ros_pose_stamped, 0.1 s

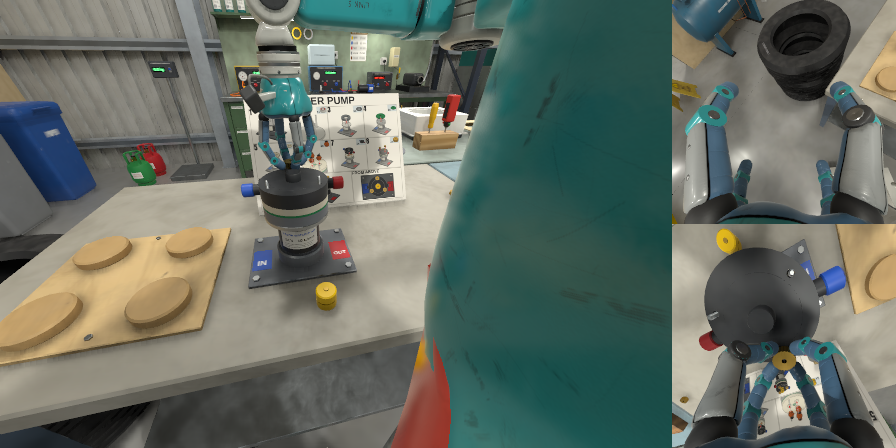R 400 -367 187, 0 -1 -100, 89 -46 0, 21, tips 0 -17 123, 18 0 123, 0 17 123, -17 0 122. L 450 314 284, 71 5 -71, 37 -88 30, 122, tips 0 68 123, 68 0 123, 0 -67 124, -68 0 123. Base. Head -58 35. Camera 122 -75 324, 43 -70 -57, -85 -53 0
right_pose: {position: {x: 0.3998, y: -0.3672, z: 0.1872}, orientation: {x: 0.854, y: 0.521, z: -0.001, w: 0.003}}
right_gripper: {position: 0.0213}
right_thumb: {thumb_x: 0.0000, thumb_y: -0.0174, thumb_z: 0.1225}
right_index: {index_x: 0.0177, index_y: 0.0000, index_z: 0.1233}
right_middle: {middle_x: 0.0000, middle_y: 0.0173, middle_z: 0.1225}
right_ring: {ring_x: -0.0168, ring_y: 0.0000, ring_z: 0.1223}
left_pose: {position: {x: 0.4497, y: 0.3135, z: 0.2840}, orientation: {x: 0.893, y: 0.236, z: 0.376, w: 0.070}}
left_gripper: {position: 0.1224}
left_thumb: {thumb_x: 0.0000, thumb_y: 0.0684, thumb_z: 0.1234}
left_index: {index_x: 0.0679, index_y: 0.0000, index_z: 0.1235}
left_middle: {middle_x: 0.0000, middle_y: -0.0674, middle_z: 0.1237}
left_ring: {ring_x: -0.0681, ring_y: 0.0000, ring_z: 0.1233}
base: {forward: 0.0000, left: 0.0000, turn_left: 0.000}
head: {pan: -1.013, tilt: 0.609}

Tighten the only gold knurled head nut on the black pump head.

right_pose: {position: {x: 0.4005, y: -0.3676, z: 0.1878}, orientation: {x: 0.953, y: 0.303, z: -0.002, w: 0.002}}
right_gripper: {position: 0.0066}
right_thumb: {thumb_x: 0.0000, thumb_y: -0.0089, thumb_z: 0.1185}
right_index: {index_x: 0.0022, index_y: 0.0000, index_z: 0.1157}
right_middle: {middle_x: 0.0010, middle_y: 0.0058, middle_z: 0.1171}
right_ring: {ring_x: -0.0048, ring_y: 0.0000, ring_z: 0.1168}
left_pose: {position: {x: 0.4500, y: 0.3135, z: 0.2839}, orientation: {x: 0.893, y: 0.236, z: 0.376, w: 0.070}}
left_gripper: {position: 0.1228}
left_thumb: {thumb_x: 0.0000, thumb_y: 0.0684, thumb_z: 0.1238}
left_index: {index_x: 0.0681, index_y: 0.0000, index_z: 0.1234}
left_middle: {middle_x: 0.0000, middle_y: -0.0668, middle_z: 0.1235}
left_ring: {ring_x: -0.0674, ring_y: 0.0000, ring_z: 0.1237}
head: {pan: -1.011, tilt: 0.610}
